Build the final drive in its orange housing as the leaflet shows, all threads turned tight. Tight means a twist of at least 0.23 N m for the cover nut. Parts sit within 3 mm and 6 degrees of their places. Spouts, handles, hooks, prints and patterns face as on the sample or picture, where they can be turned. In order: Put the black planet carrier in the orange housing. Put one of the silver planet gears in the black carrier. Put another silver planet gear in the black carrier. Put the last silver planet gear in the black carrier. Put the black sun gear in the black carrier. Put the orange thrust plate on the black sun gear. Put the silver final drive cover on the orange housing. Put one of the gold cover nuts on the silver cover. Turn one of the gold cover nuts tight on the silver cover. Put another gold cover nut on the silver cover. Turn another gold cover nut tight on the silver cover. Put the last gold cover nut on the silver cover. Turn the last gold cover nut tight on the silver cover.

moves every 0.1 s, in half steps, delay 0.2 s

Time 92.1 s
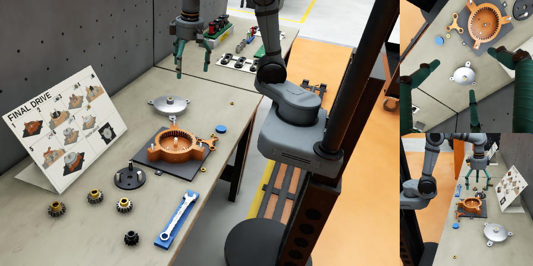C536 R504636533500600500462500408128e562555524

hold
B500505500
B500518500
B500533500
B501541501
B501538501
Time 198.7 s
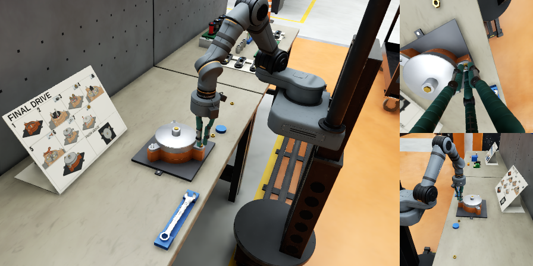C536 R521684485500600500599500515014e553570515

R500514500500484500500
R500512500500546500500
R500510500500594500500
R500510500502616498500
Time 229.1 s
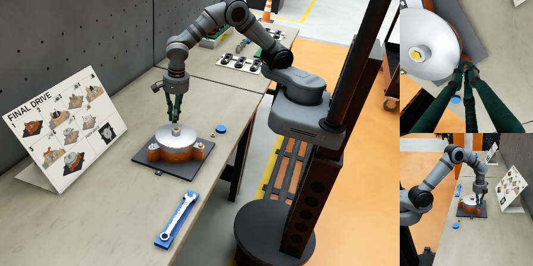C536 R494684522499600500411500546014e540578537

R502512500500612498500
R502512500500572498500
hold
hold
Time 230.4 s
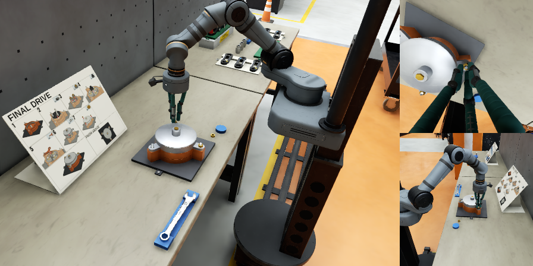C536 R494684522500600500415500552017e541578537

R500500500500382500500
R498502500500382500500
R500502500500382500500
R500500500500382500500
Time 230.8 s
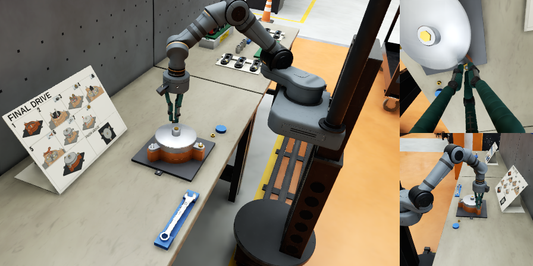C536 R494684522500600500406500466014e541577537

R500500500500382500500
R500500500500382500500
R500500500500380500500
R500500500500382500500e503508504
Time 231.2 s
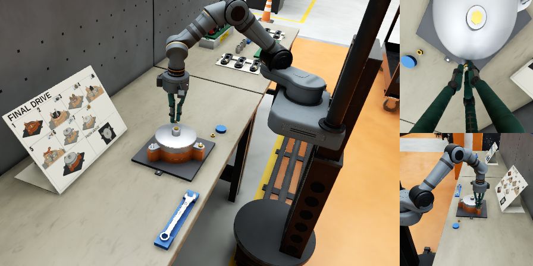C536 R494684522500600500468500405014e540577537

R500500500500382500500
R500500500500382500500
R500500500500382500500
R500500500500382500500
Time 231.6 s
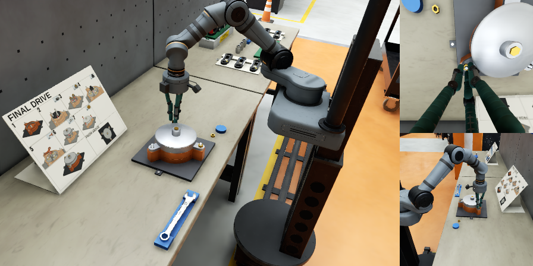C536 R494684522500600500554500416014e541578537

R500500500500382500500
R500500500500382500500
R500502500500380500500
R500502500500390502500
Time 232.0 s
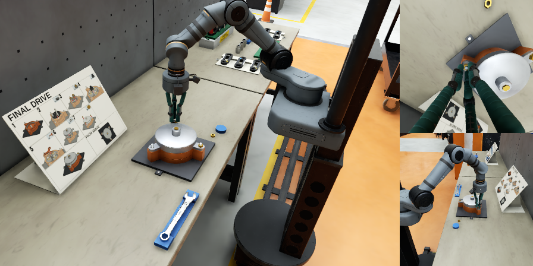C536 R494684522500600500599500489014e541577537

R500508500500432500500
R500514500500484500500
R500512500500546500500
R500512500500594500500
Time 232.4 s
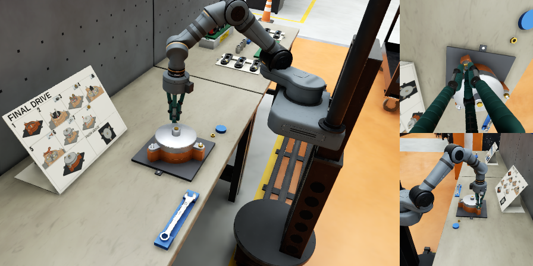C536 R494684522500600500586500551014e540577537

R500512500500616498500
R500512500500622498500e500508502
R500512500500622498500e498514502
R500512500500622498500
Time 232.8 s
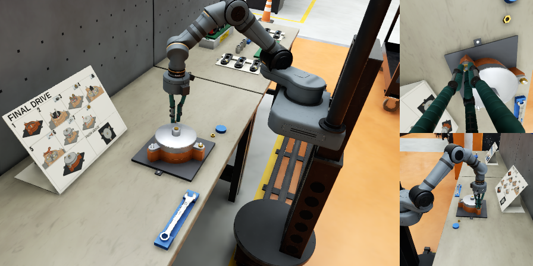C536 R494685522500600500599500485014e540578537

R500512502500622498500
R500512502500620498500
R500512502500620498500
R500512502500622498500
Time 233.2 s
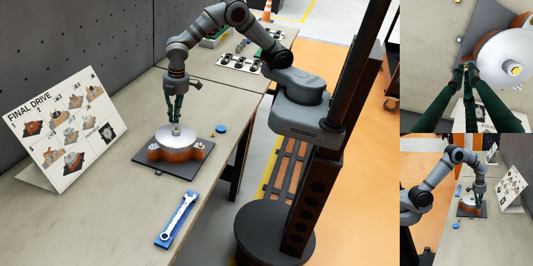C536 R494685522500600500550500413014e540578537

R500512502500620498500
R500512502500622500500
R500512502500622500500
R502512502500620498500
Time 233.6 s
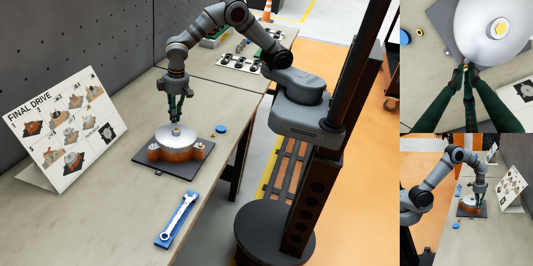C536 R494685522500600500464500407014e540578537

R502512502500620498500e503510504
R502512502500622498500
R502510502500620498500
R502512502500620498500
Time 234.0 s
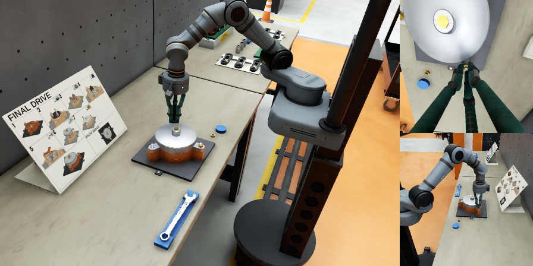C536 R494685522499600500404499470014e541578537

R502512500500622498500
R502510500500622498500
R502510500500622498500
R502510500500612498500
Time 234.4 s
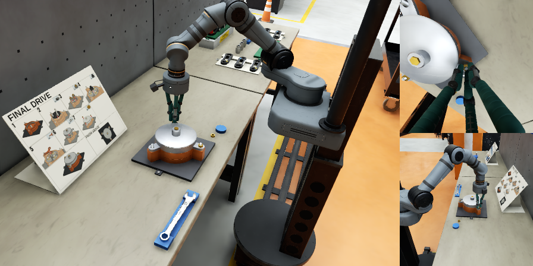C536 R494685522499600500417500556014e540578537

R502510500500570498500
R502510500500526498500
hold
hold
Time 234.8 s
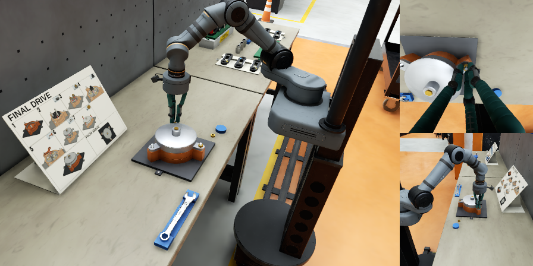C536 R494685522499600500467500595014e540578537

R502502500500502500503
R502496500500494500500
R500496500500452500500
R500496500500406500497
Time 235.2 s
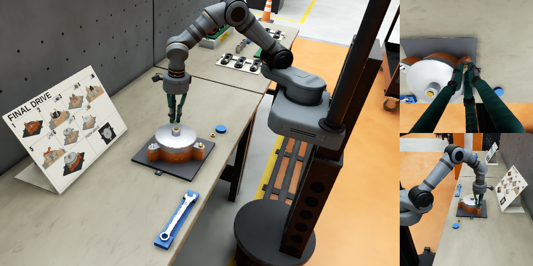C536 R494685522499600500466500594017e541578537

R500498500500386500500
R500500500502382500500e504504501
R500502500500384500500
R500500500500382500500
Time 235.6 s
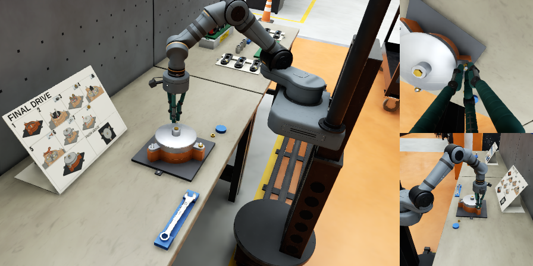C536 R494684522500600500410500543014e541578537

R500500500500382500500
R500500498500382502500
R500500500500382502500
R500500500500382500500
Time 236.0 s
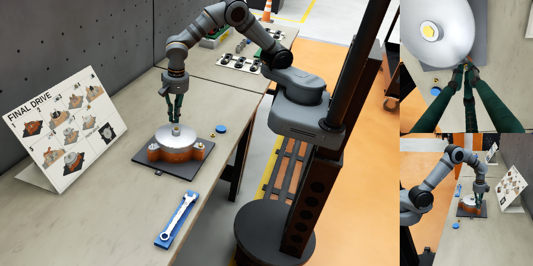C536 R494684522500600500410500456014e541578537

R500500500500382498500
R500502500500382500500
R500500500500382500500
R500500500500384500500
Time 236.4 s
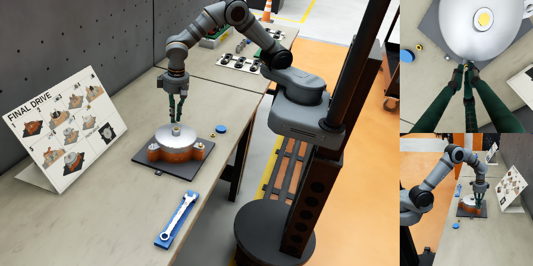C536 R494684522500600500478500402014e541577537

R500500500500382500500
R500500500500382500500
R500500500500382500500e503508504
R500500500500382500500
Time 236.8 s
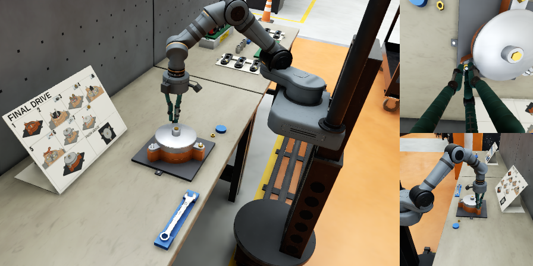C536 R494684522500600500562500422014e540577537

R500500502500382500500
R498502500500392500500
R500510498500434500500
R500514500500484500500
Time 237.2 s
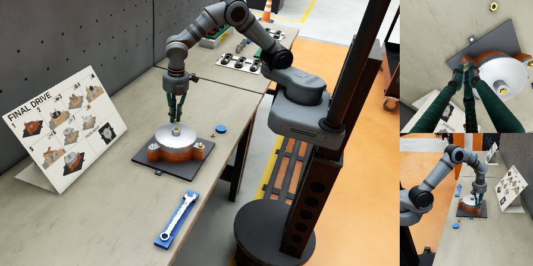C536 R494684522500600500600500496014e540578537

R500512500500546500500
R500512500500594500500
R500512500500616498500
R500512500500620498500
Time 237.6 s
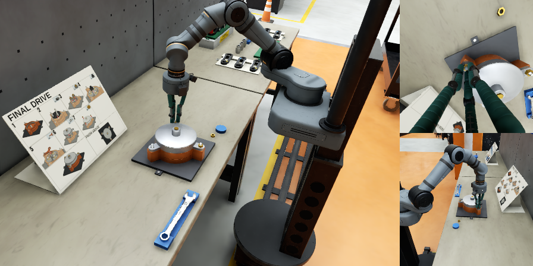C536 R494685522500600500596500472014e540578537

R500512500500620498500
R500512500500620498500
R500512500500620498500e500506502
R500512502500622500500e503510504
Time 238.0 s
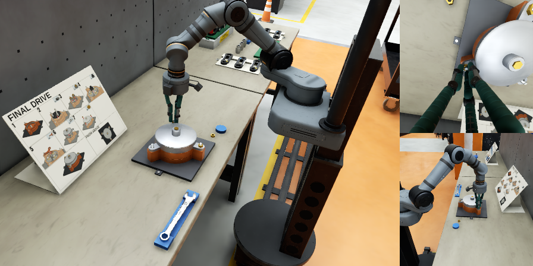C536 R494685522500600500539500408014e540578536

R500512502500620500500
R500512502500620498500
R500512500500620498500
R500512500500620498500
